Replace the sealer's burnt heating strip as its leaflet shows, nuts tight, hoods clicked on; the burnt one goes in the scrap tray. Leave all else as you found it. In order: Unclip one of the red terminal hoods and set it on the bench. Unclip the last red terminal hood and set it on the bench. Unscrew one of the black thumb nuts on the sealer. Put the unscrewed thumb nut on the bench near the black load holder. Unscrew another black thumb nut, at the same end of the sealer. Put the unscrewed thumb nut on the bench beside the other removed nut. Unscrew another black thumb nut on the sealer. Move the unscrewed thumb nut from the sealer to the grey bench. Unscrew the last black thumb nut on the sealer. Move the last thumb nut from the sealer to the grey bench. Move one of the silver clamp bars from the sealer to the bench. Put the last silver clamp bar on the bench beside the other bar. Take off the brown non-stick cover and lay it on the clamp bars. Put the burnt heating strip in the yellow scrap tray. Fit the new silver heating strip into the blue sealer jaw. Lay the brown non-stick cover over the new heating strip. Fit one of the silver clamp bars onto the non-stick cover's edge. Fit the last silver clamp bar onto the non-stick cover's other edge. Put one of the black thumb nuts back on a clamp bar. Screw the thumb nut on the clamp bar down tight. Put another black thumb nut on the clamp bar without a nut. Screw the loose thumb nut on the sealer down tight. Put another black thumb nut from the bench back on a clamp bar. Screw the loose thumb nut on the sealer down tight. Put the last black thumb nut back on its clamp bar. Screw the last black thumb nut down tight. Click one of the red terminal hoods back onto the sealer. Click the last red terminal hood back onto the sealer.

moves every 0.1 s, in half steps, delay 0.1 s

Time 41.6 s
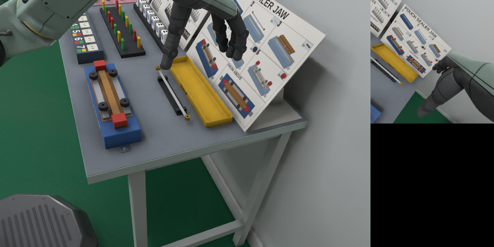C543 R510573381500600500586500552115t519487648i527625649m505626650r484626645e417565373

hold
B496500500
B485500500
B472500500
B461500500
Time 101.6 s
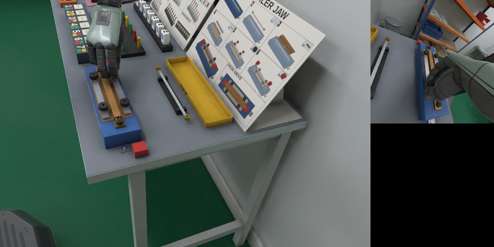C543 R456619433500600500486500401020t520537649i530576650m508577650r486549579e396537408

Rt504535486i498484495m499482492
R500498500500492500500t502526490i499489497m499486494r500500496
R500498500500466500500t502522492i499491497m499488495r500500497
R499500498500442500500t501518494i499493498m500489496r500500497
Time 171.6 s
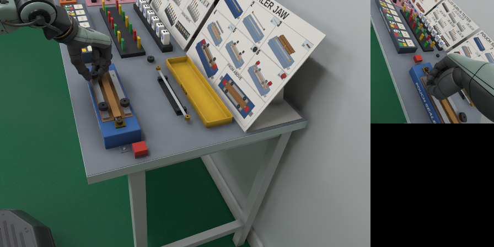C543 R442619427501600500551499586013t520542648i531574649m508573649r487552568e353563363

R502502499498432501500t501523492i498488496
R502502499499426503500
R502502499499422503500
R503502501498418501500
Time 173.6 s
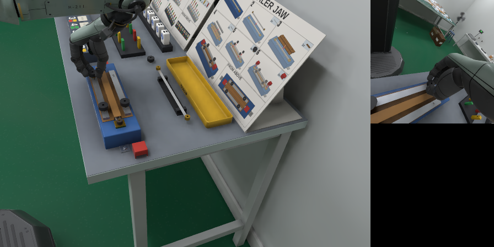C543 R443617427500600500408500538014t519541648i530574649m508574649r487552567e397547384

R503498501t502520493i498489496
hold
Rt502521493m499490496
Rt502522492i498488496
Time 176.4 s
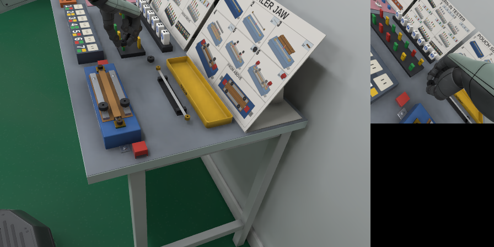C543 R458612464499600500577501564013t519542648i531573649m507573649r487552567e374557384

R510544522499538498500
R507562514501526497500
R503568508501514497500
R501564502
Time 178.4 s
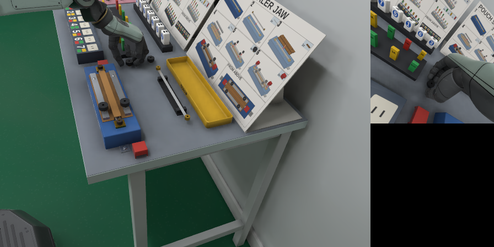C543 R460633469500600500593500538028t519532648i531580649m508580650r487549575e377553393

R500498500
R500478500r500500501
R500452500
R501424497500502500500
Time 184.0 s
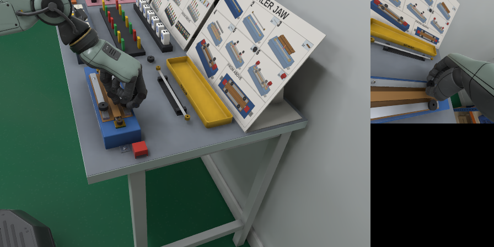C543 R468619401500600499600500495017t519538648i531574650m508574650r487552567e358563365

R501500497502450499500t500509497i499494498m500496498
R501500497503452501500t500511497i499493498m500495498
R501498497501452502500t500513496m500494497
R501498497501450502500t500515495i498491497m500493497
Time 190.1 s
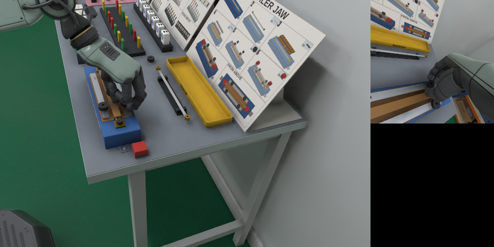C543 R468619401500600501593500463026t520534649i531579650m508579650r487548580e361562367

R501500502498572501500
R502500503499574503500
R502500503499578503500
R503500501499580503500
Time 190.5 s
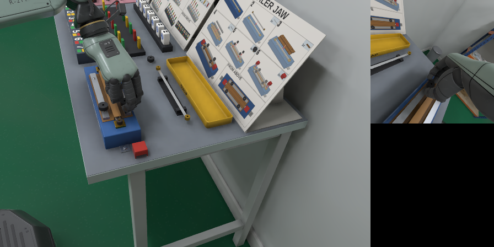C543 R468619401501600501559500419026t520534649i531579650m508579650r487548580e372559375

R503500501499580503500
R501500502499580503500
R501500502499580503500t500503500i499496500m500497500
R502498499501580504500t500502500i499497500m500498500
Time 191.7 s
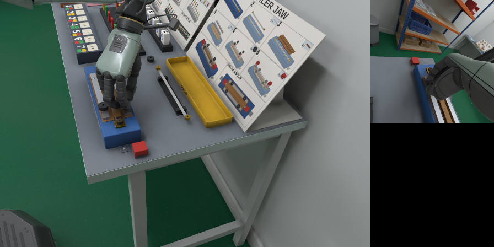C543 R469619401500600500466500406013t521541648i531573649m508574649r487548573e404540391

R497498499500422500500t501518494i499492498m500492497r500501497
R497498499500420500500t500515495i499494498m500494497r500501497
R499500498502418499500t499512496m500495498r500501497
R499500498501418497500t498510497i499495498m500496498
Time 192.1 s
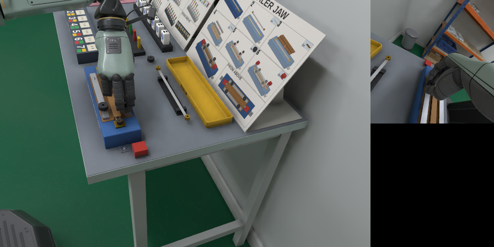C543 R468619401499600500524500403014t522541648i531573650m508574649r487550570e387551385

R499498498499418498500r500502498
R499498498499420498500t499514496m500495498
R498500497502422499500t499516495i499493498m500494498
R499500496502426499500t499517494
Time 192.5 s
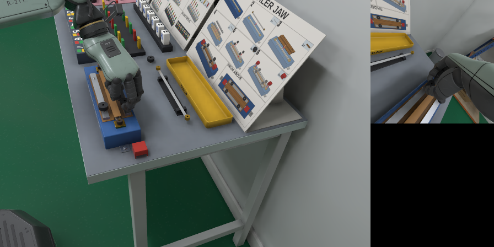C543 R468619401499600500576500435014t521540648i531573649m508574649r487552567e371559375

R501498497501432497500i498492498m500493497
R501498497501436497500
R501500497502440499500t498516495i498493498
R501500497502444499500
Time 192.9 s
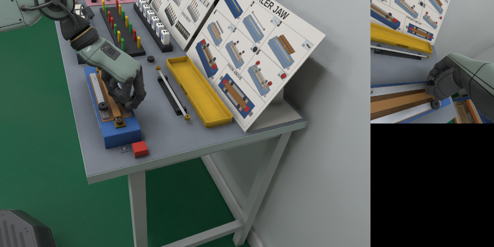C543 R468619401500600499598500480014t521540648i531573650m508574649r487552567e360562367

R501498497502446499500t498515496m500494498
R502498496502448499500
R502500496502450499500t498514496
R502500496500450500500t498513496i499494498m500495498
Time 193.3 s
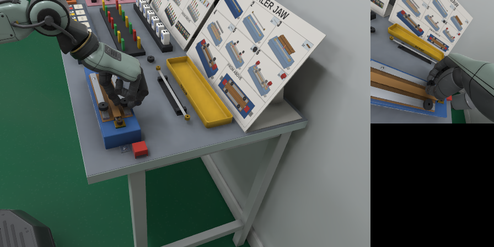C543 R468619400500600500598500521014t521540649i530573650m508574649r487552567e357563363

R502500496500450500500t497510497i499495499m500496499
R502500496502448499500t497509497i499496499m501497499
R502500496502446499500t497507498i499497499
R503500498500442500500t497506498m501497499
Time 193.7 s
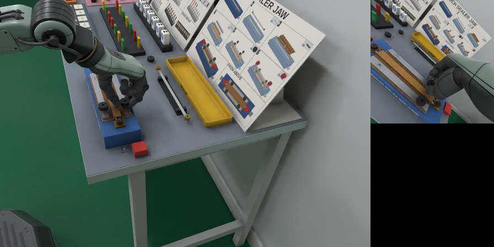C543 R468619400500600500582500557015t521540648i531574650m508575650r487552567e360563363

R503500498501438502500t497505498i500497499m500497499
R503500498501434502500r500500501
R503500498500430500500t498507498i499496499
R503500498500426500500t499511497i499495499m500495498
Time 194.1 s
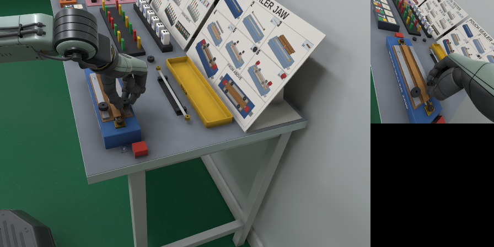C543 R468619400500600500546500589015t520540648i531574650m508575650r487552568e371561362

R503500498501422502500t499514496i499493498m500494497
R503500498501418502500i499493498m500493497r500500499
R504500499499416503500t499513496
R503500501499416503500t500512497m500494498
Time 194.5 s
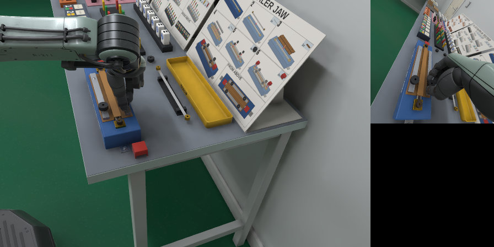C543 R468619400501600500487500599014t519541648i531573650m508575649r487552568e389554363

R503500501500418500500t500511497i498494498
R503500501500420500500
R503500501499422503500t500510497i499495498m500495498
R503500501499428503500t500507498i499496499m500496499
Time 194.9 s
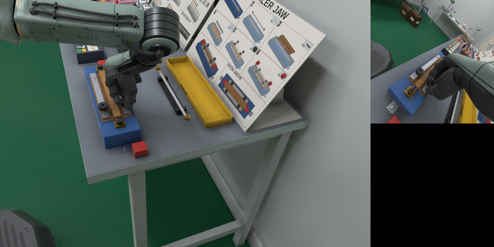C543 R469619400501600500431500573014t519541648i531574650m508575649r487552567e409542368

R501498502500454500500t500502500i500499500m500499500
R500498500500480500500t500499500i500500501m500500499
Ri500501500m500501500
Rt499499500
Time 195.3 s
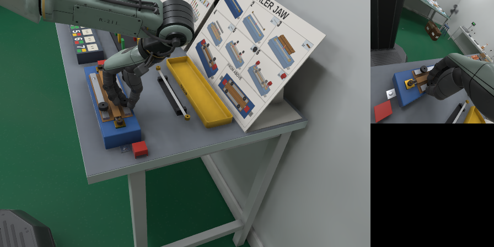C543 R469619400500600501413500550017t520539649i531575650m508576650r487552567e419532373

Ri500501499m500501500
Rt500497500i500503500m500503500
Ri500504500m500504500
hold
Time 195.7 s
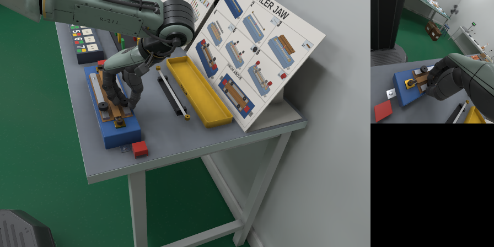C543 R469619400500600500413500550021t519537649i531577650m508578650r487552567e419532374

Rt500498500i500501500m500501500r500499503
R498500501500522500500t500498500m500499500r500498506
R498500501500552500500r500499506
R496500498500568500500r500499507
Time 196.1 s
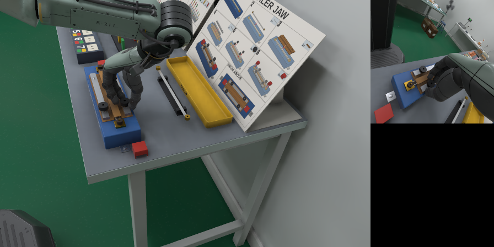C543 R469619400500600500420500560025t519535649i531579650m508579650r487550571e418534373

R498498497500576500500t500499500r500499506
R499500498502582499500r500498505
R498502501502584499500r500499503
R497502502502584499500
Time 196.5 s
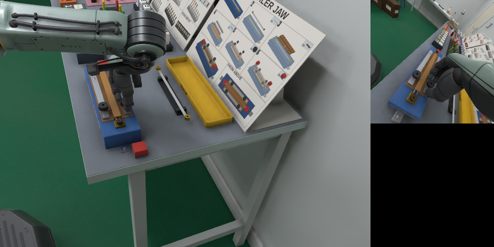C543 R469619399500600500468500595026t519534649i531579650m508579650r487549578e401547365

R498500501502582499500r500500501
R497500499500582500500
R497500499499578498500
R498500501501574497500
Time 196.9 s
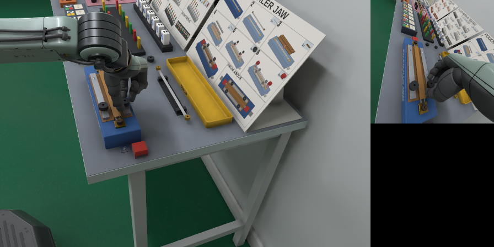C543 R468619400499600500531501595026t519534649i531579650m508579650r487548579e381557362

R499500503501570497500
R499500503499566498500
R500500500499560498500
R500500500501556497500
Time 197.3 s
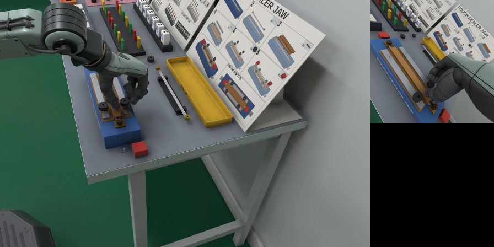C543 R468619400499600500574501567026t519534649i531579650m508579650r487548580e366562363

R499500503501554497500
R499500503499552498500
R501500502499550498500
R501500502499548498500
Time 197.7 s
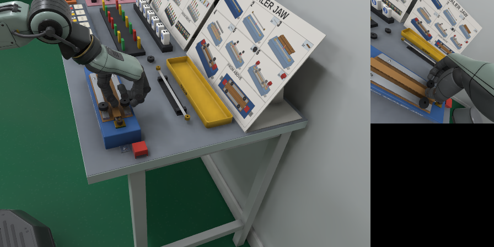C543 R468619400500600501595500531026t519534649i531579650m508579650r487548580e358563363

R499500503499548498500
R498500501498550501500
R500500500498554501500
R501500502500556500500
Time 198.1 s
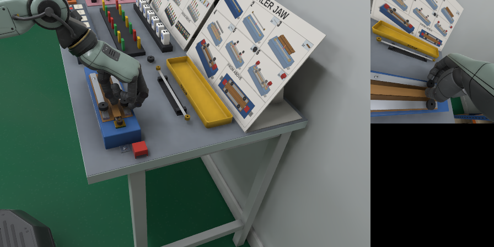C543 R468619400500600500600500493026t519534649i531579650m508579650r487548580e357563364

R502500503500558500500
R502500503498564501500
R501500502498568501500
R501500502498572501500
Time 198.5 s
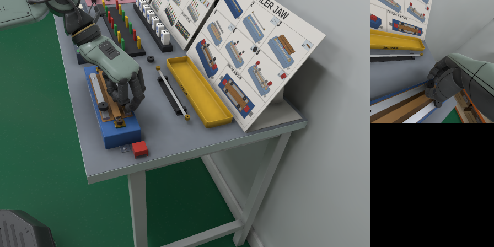C543 R468619401500600501585500448026t519534649i531579650m508579650r487548580e363562369

R501500502498576501500
R502500503499580503500
R504500502499582503500
R503498501499580503500
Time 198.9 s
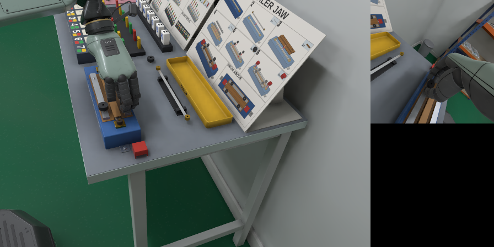C543 R468619401501600501541500409026t519534649i531579650m508579650r487548580e377557379

R503498501499580503500
R501498502499580503500t500503500i500497500m500497500
R500498500501578502500t500505500i500495500m500495500
R501498497502562503500
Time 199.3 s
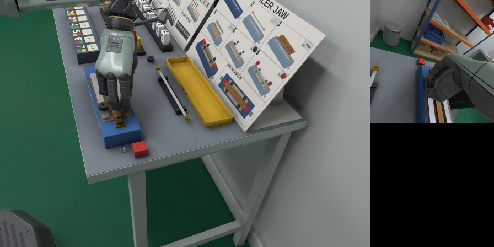C543 R469619401502600499480500402023t519535649i531577650m508578650r487548580e395546389

R502498499501530504500t500502499i499499499m500499499
Rt501511496i499496498m500495497r500500498
R498500501501502502500t503521492i498491497m499490495r500500496
Rt502521493m499489496
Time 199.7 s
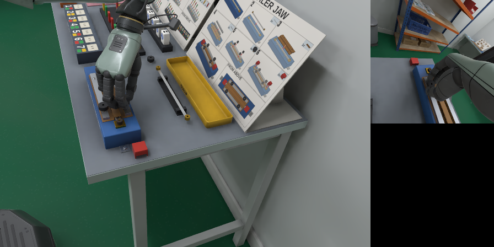C543 R469619401500600499460499408016t520539647i530574649m508576649r487548579e404540392

Rt502520493i499491497r500500496
R498498501500484500500t502521493i499490497m500490496r500500497
R498498501502452499500t502522493i498489497m500489496r500500497
R497500499502430499500t502521493r500501497
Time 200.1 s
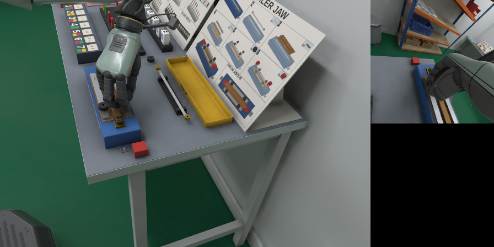C543 R469619401500600500469500405013t520541647i531573649m507574649r487548574e403541391

R497500499500422500500t502522492i498489496r500501497
R497500499500420500500
R497500499499420498500t501522492r500501497
R497500499499418498500
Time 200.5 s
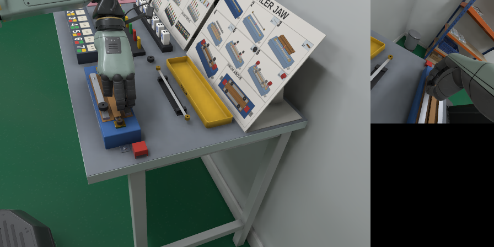C543 R468619401499600500528500404013t520541648i531573649m508574649r487549570e386552385

R499500498502418499500t501520493i498491497m500491496r500501498
R499500498502422499500t501518494r500502498
R499500498501424497500
R499500498501428497500t500517494i499491497m500492496
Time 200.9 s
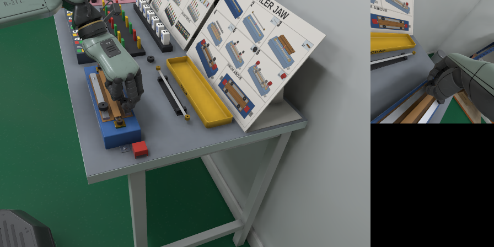C543 R468619401499600500579501438014t520540648i530573649m508574649r487551568e370560374

R499500498502434499500i499492497m500492497
R499500498502438499500
R501500497502442499500
R501500497502446499500t500518494i498491497
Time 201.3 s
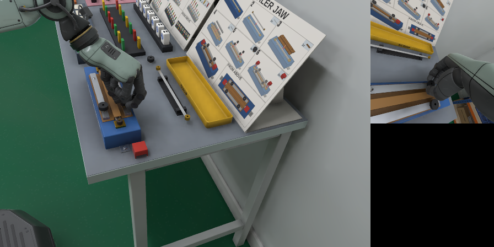C543 R468619401500600499599500484014t520541648i531573649m508574649r487552567e360562366

R501500497502448499500t500519493m500491496
R501500497502450499500i498490497
R501500497502450499500
R501500497503450501500m500490496
